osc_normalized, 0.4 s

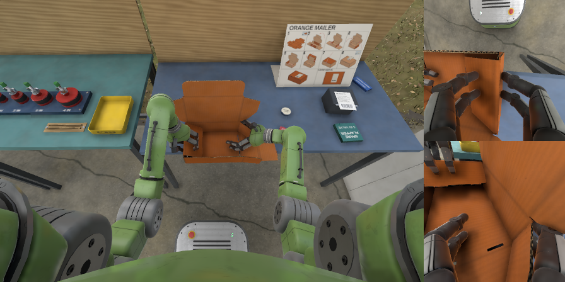R 536 -102 820, 37 80 -47, 93 -33 16, 87, tips 18 -53 147, 18 50 147, -18 53 147, -18 -60 146. L 458 108 850, 3 -18 -98, 0 98 -18, 36, tips 19 17 146, 18 -35 146, -18 -33 146, -18 18 143. Base. Head 0 60. Camera 98 0 1514, 50 0 -87, 0 -100 0

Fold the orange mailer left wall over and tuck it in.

[0.000, 0.000, 0.000, 0.000, 0.000, 0.000, -0.26, 0.000, 0.000, 0.000, 0.000, 0.007, -0.002, 0.000, 0.000, 0.000, 0.000, 0.024, -0.001, 0.000, 0.000, 0.000, 0.000, 0.000, 0.000, 1.00, -0.004, -0.081, -0.032, 0.000, 0.061, -0.028, 0.000, 0.068, -0.030, 0.000, -0.078, -0.030, -0.002, 0.000, 0.001, 0.000, 0.000]
